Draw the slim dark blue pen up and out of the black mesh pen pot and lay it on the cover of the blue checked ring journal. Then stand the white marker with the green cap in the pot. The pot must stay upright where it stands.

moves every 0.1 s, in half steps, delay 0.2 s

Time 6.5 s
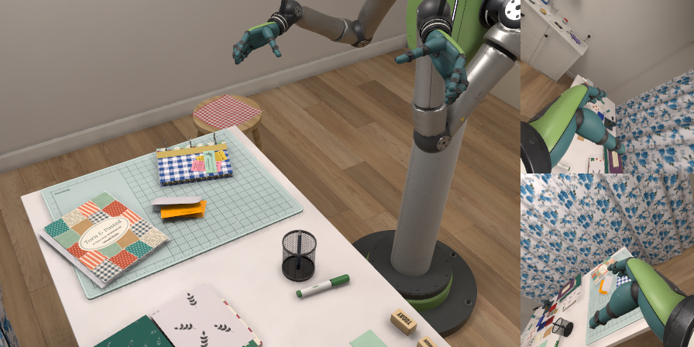C539 R496696630501528404400502500096t515488623i521606624m504606625r487607622l472604602e584723717 L579638497431511428427481566096t515512623i521394624m504394625r488393622l472396602e607713552

hold
Lm500502500
Li498500500m500519499r500511501l500502501
Li496500500m500544485r500542494l502524507
Li495500500m501554462r502563467l506554496
Lm502539457r503549448l507560468
Li498500500m502516471r502521458l504536455
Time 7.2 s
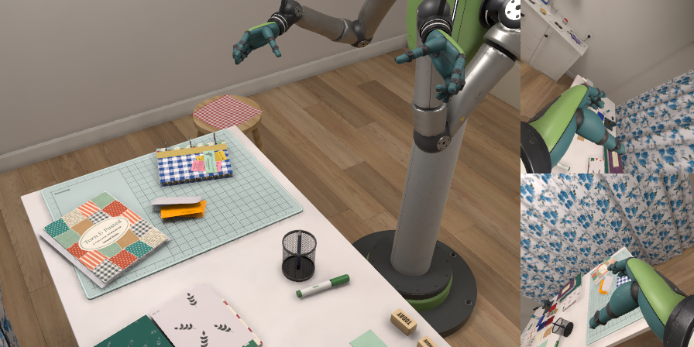C539 R496696630501528404400502500096t515488623i521606624m504606625r487607622l472604602e584723717 L579638497431511428427481566075t515512623i517395624m505448598r489451601l476440605e607713552

Ll501510466
Lm500501494l500500487
Li500501500m500500495r500499495l501499494
L493510501495504493500t500494502i500506502r500499496
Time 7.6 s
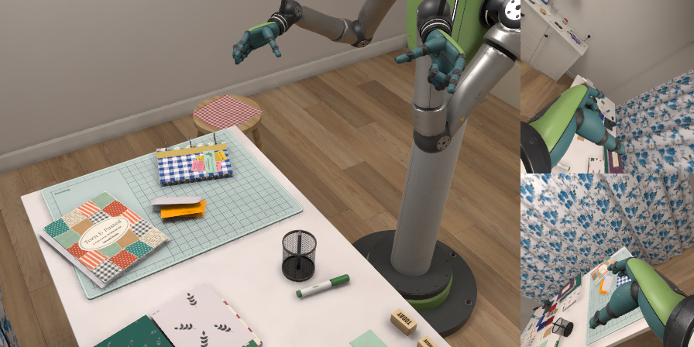C539 R496696630501528404400502500096t515488623i521606624m504606625r487607622l472604602e584723717 L579638497431511428427481566072t515512623i515395624m506457578r490461570l478462563e607713552

L483526502489512480500t500489501i500511501
L477538503485518473500t500489501i500515501e567534476
L477540503485518471500t500489500i500511500e580528456
L478540502485518471500t500489500i500510500e571526476
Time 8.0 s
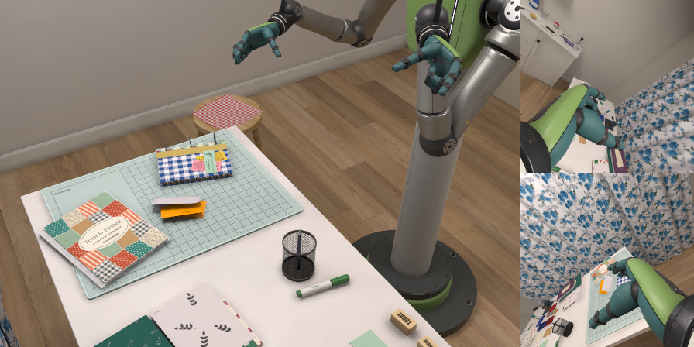C539 R496696630501528404400502500096t515488623i521606624m504606625r487607622l472604602e584723717 L576643497428515433431495572055t515502625i515407626m506456574r490460566l479461560e616717550

L476538502484520472500t500489500i500511500e558526496
L475538504485520470500t500489500i500511500e559522494
L476540502485518471500t500490500i500510500e560514484
L475540504484518472500t500490500i500505500
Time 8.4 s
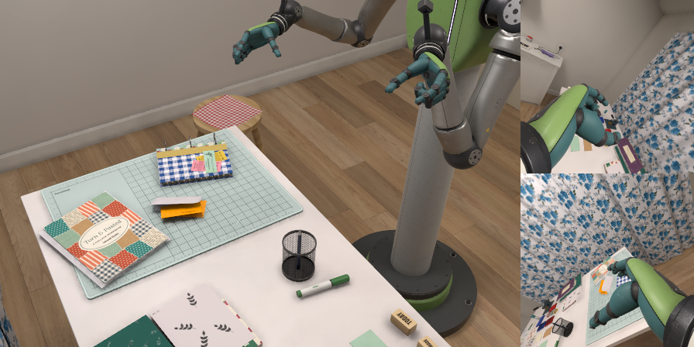C539 R496696630501528404400502500096t515488623i521606624m504606625r487607622l472604602e584723717 L571652498423524441444518581035t515489625i515421626m506456574r490460566l479461560e630723546

L475538504485518471500t500499499i500505499
L477536503485518471500t501487497i502517496m500500498r500500498l500500498
L476538502485520471500t500498500i500501500m499500500r500500499l499500500
L475540504484520472500t500491499i500506499m500500499r500500499l500500499
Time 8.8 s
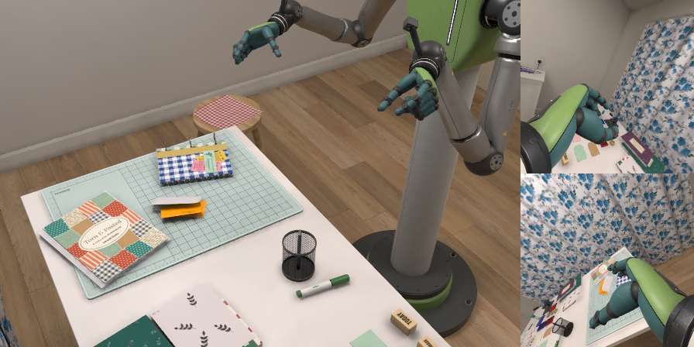C539 R496696630501528404400502500096t515488623i521606624m504606625r487607622l472604602e585723717 L565661499422535447461539583020t516480624i516432624m506456574r490460566l479461559e642724542

L475538504484518472500t499503501i498492501m500500501r500500501l500500501e547490469
L475536504486518471500i499495501e540486465
L475538504486518471500e537484468
L475538504484518472500
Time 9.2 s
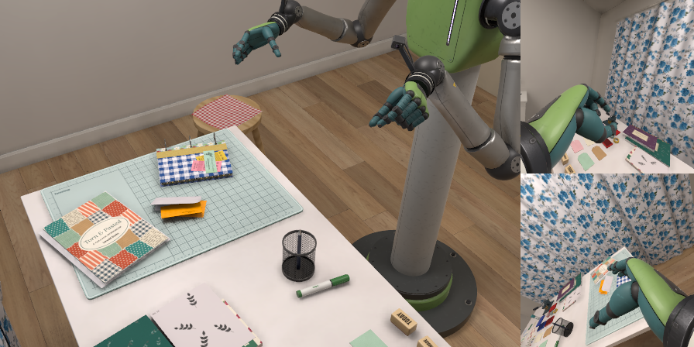C539 R496696630501528404400502500096t515488623i521606624m504606625r487607622l472604602e584723717 L559670500424546454484555582019t515477624i515430625m506456574r490460566l478461559e652722535

L476536502484518472500
L475538504485518471500
L475538504485518471500
L473538503485520471500
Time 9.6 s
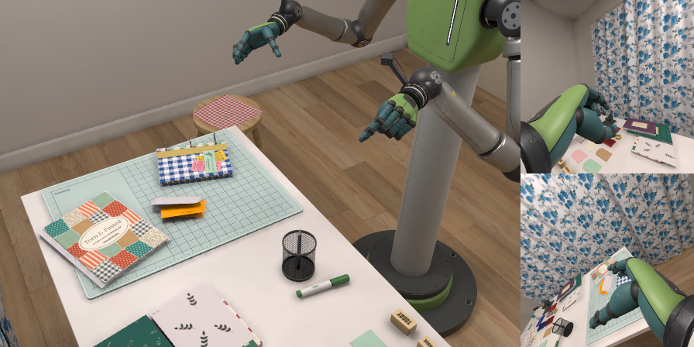C539 R496696630501528404400502500096t515488623i521606624m504606625r487607622l472604602e584723717 L554678501430557457508566575021t515478624i515428626m506456574r490460566l478461559e659718529

L473538503485520471500
L475536504484518472500
L474538506484518472500e504472468
L475538504486518471500
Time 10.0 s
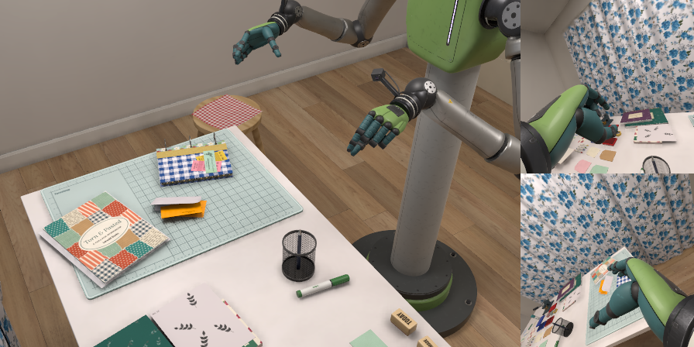C539 R496696630501528404400502500096t515488623i521606624m504606625r487607622l472604602e584723717 L548687502438567459534570563021t515478624i515428626m506456574r490460566l478461559e661713522

L475538504486518471500
L473538503485518471500
L473538503484518472500
L475538504484520472500
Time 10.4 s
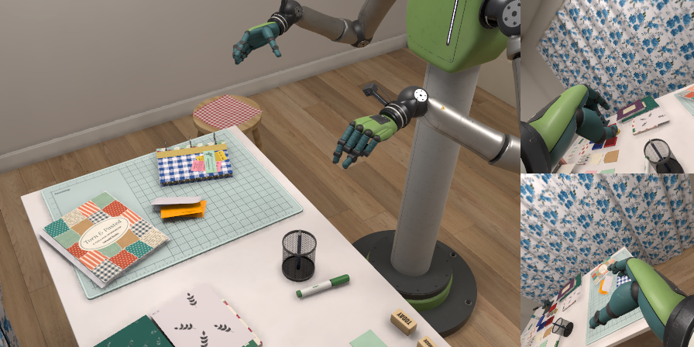C539 R496696630501528404400502500096t515488623i521606624m504606625r487607622l472604602e584723717 L542696503448575458556567549021t515478624i515428626m506456574r490460566l478461559e660708516

L475538504486520471500
L476538502486518471500
L476538502485518471500
L474538501484518472500
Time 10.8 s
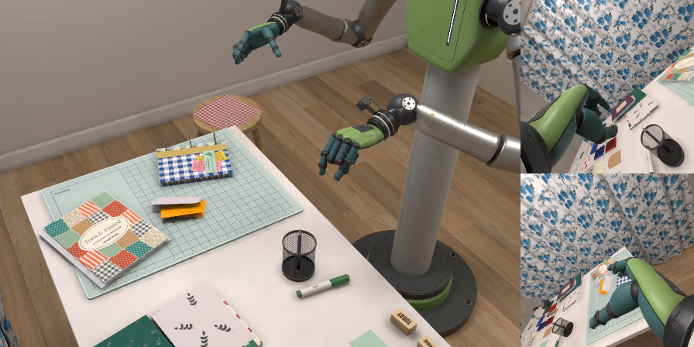C539 R496696630501528404400502500096t515488623i521606624m504606625r487607622l472604602e584723717 L537705503459580456576557532021t515478624i515428626m506456574r490460566l478461559e656703512

L474538501485518473500
L476540502486518471500
L476540502485518471500
L477540501484518472500
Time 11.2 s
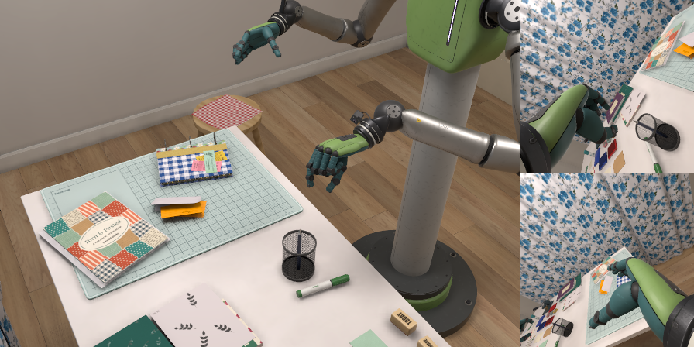C539 R496696630501528404400502500096t515488623i521606624m504606625r487607622l472604602e584723717 L531715503472582450592538512021t515478624i515428626m506456574r490460566l478461559e650699510

L478540499484518472500
L479540497486518471500e466478492
L479540497485518471500
L480540495484518472500
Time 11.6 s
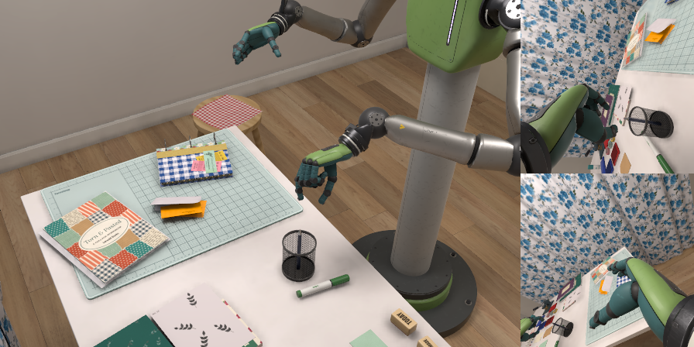C539 R496696630501528404400502500096t515488623i521606624m504606625r487607622l472604602e584723717 L527723503482581444598520497021t515478624i515428626m506456574r490460566l478461559e642695509

L482540495485518473500
L489528496490512481500
hold
L500500500
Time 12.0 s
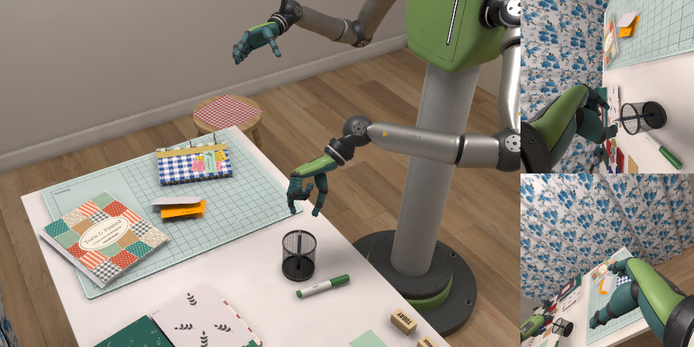C539 R496696630501528404400502500096t515488623i521606624m504606625r487607622l472604602e584723717 L524731502490577437599500484021t515478624i515428626m506456574r490460566l478461559e635693509

hold
hold
L499502497
L495518488
L492534477
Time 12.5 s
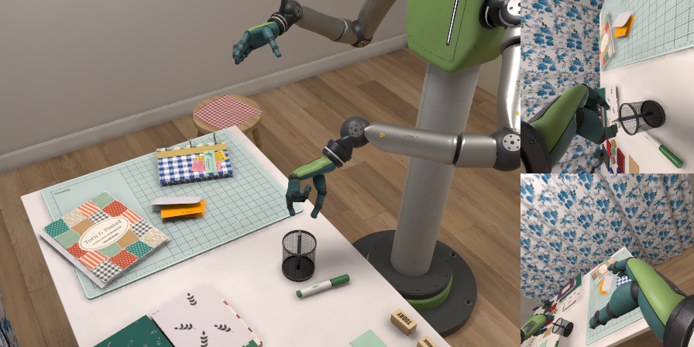C539 R496696630501528404400502500096t515488623i521606624m504606625r487607622l472604602e584723717 L524731501490577437599500484021t515478624i515428626m506456574r490460566l478461559e635693509

L493540473
L493538473
L494532478
L497524485
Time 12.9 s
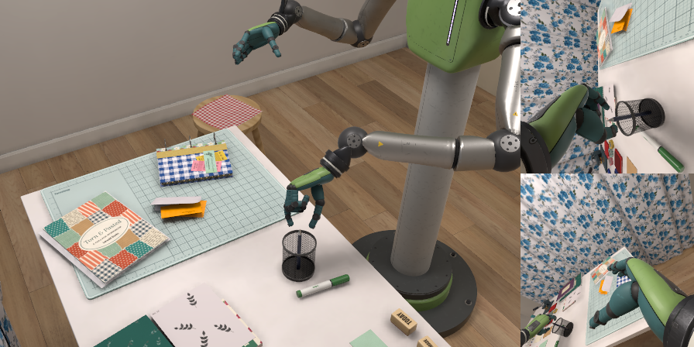C539 R496696630501528404400502500096t515488623i521606624m504606625r487607622l472604602e584723717 L522738497490577437599500484021t515478624i515428626m506456574r490460566l478461559e634695510

L500512491
hold
L500500500
hold
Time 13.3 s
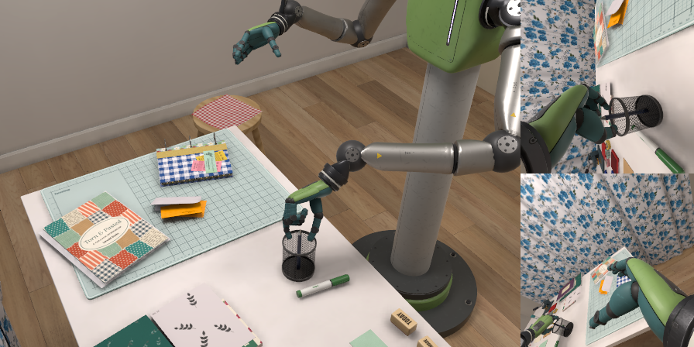C539 R496696630501528404400502500096t515488623i521606624m504606625r487607622l472604602e584723717 L522742494490577437599500484021t515478624i515428626m506456574r490460566l478461559e634695511

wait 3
Lt500495500i500505500
L497500501
Lt500495500i500506500
L499500502t500496500i500506500
Lt500497500i500506500
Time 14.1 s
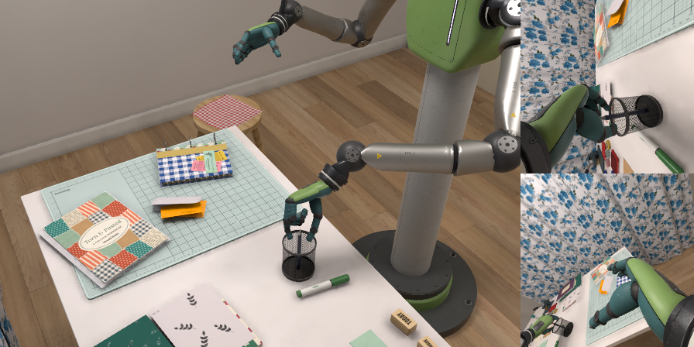C539 R496696630501528404400502500096t515488623i521606624m504606625r487607622l472604602e584723717 L521742494490577437599500484014t515474624i515433626m506456574r490460566l478461559e633695511

Lt500496500i500506500
Lt500496500i501506500
Lt500496500i501506500
Lt500496500i501506500
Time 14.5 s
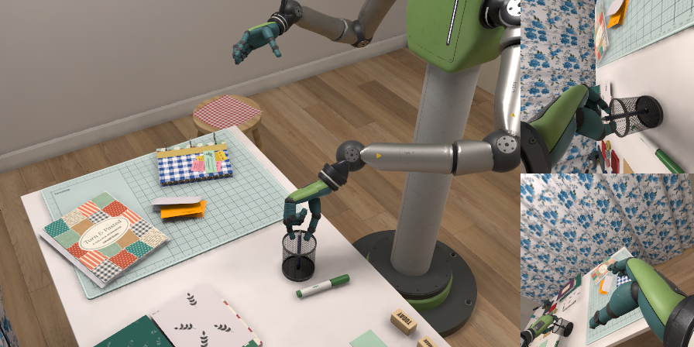C539 R496696630501528404400502500096t515488623i521606624m504606625r487607622l472604602e584723717 L521742494490577437599500484007t515470624i516439626m506456574r490460566l478461559e633695511

Lt500496500i501506500
Lt500498500i500504500
Lt500496499i500506498r500500499
Lt501493497i501508496m500500497r500500497l501500497
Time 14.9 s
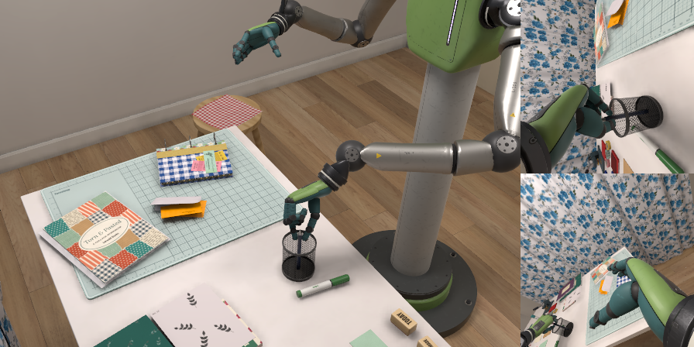C539 R496696630501528404400502500096t515488623i521606624m504606625r487607622l472604602e584723717 L521742494490577437599500484001t515467625i517445627m506456574r490460566l478461559e633695511

Lt501492497i501506497
Lt501488497i501508497m500500497r500500497
L500486500t501490498m500500497r500500497l501499498
L500466500m500500497l501499498
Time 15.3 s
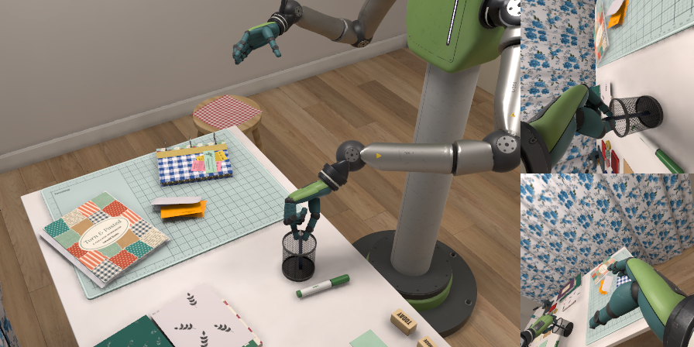C539 R496696630501528404400502500096t515488623i521606624m504606625r487607622l472604602e584723717 L521742494490577437599500484000t515466624i516446625m506456571r490460563l479461557e633695511

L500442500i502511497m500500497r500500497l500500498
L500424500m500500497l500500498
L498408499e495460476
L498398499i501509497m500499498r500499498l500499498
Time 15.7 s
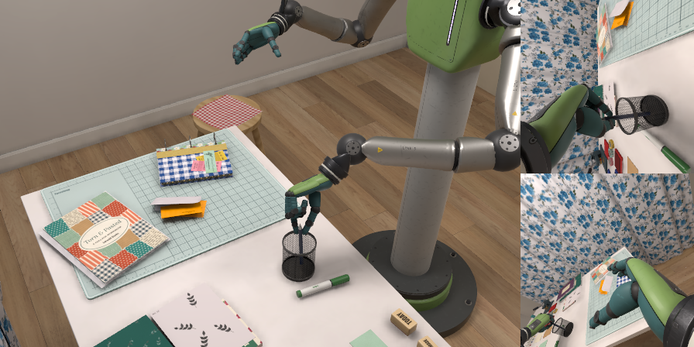C539 R496696630501528404400502500096t515488623i521606624m504606625r487607622l472604602e584723717 L521733494490577437599500484000t515465624i516446626m506456568r490460560l479460554e634691508

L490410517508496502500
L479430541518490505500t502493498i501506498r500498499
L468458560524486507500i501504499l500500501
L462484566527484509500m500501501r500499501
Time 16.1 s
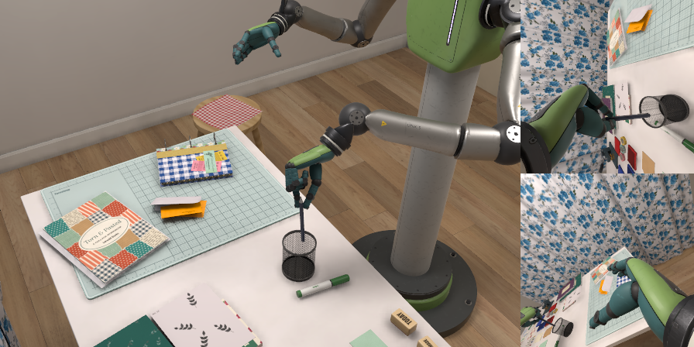C539 R496695630501528404400502500096t515488623i521606624m504606625r487607622l472604602e584723717 L520713497490579440599502486000t514467625i517448626m506455565r490459558l478459552e630685506

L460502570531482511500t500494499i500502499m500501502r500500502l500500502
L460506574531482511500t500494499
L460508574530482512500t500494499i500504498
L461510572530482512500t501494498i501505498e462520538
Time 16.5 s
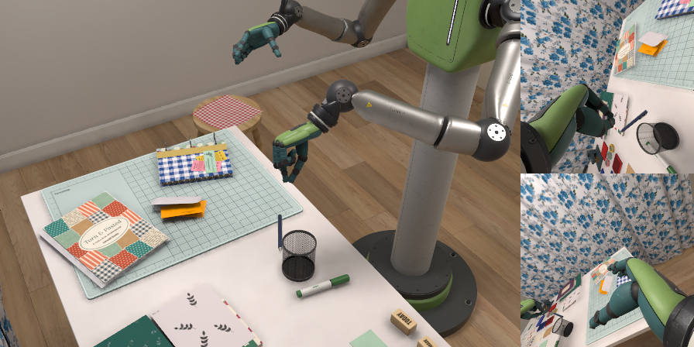C539 R496696630501528404400502500096t515488623i521606624m504606625r487607622l472604602e584723717 L512710512490590458599511500000t515462624i517451625m506456567r490458559l478459554e619689513

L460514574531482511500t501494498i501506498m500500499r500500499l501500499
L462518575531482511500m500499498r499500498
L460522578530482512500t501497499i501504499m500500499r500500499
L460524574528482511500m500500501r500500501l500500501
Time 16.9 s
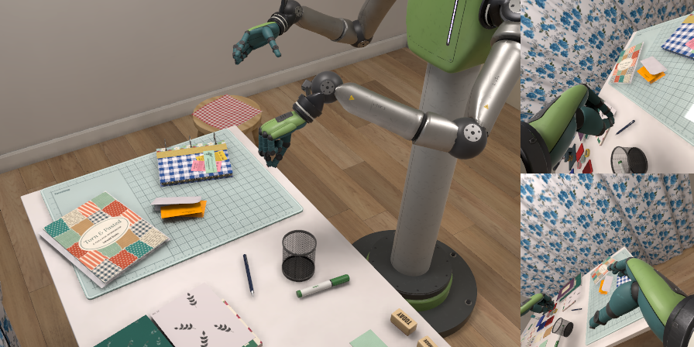C539 R496696630501528404400502500096t515488623i521606624m504606625r487607622l472604602e584723717 L503713529487597478597517518000t515461624i517450625m506456566r490458559l479459554e611694523

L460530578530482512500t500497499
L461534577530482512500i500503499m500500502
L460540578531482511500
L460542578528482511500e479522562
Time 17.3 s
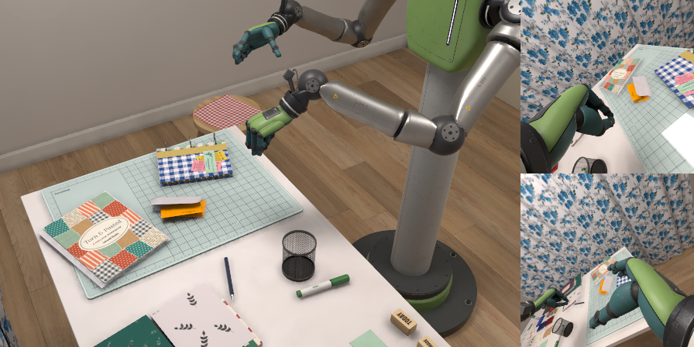C539 R496696630501528404400502500096t515488623i521606624m504606625r487607622l472604602e584723717 L494720547480598498592519535000t515462624i517450625m506456567r490458560l478459554e605701536

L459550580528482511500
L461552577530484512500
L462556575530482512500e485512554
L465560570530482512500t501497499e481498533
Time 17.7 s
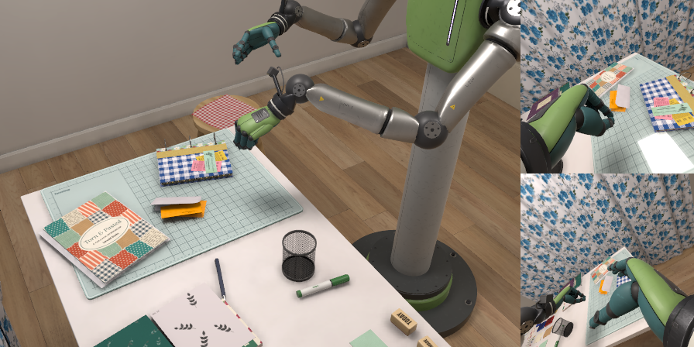C539 R496696630501528404400502500096t515488623i521606624m504606625r487607622l472604602e584723717 L484730566471594517584516552000t515462624i517450625m506456568r490458560l478459554e601706551

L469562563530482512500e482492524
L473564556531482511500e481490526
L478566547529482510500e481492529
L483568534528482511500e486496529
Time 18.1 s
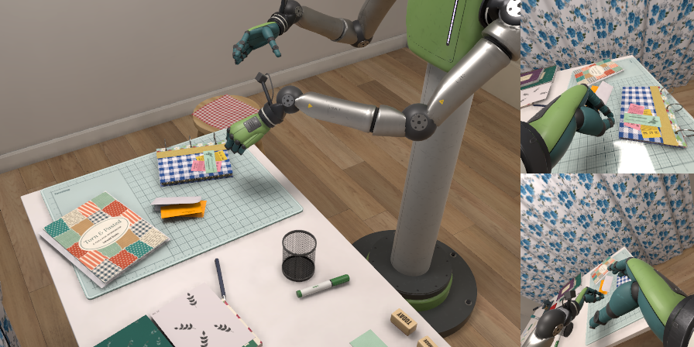C539 R496696630501528404400502500096t515488623i521606624m504606625r487607622l472604602e584723717 L476743582460585534575510566000t515462624i517450625m506456568r490458560l478459554e596705558

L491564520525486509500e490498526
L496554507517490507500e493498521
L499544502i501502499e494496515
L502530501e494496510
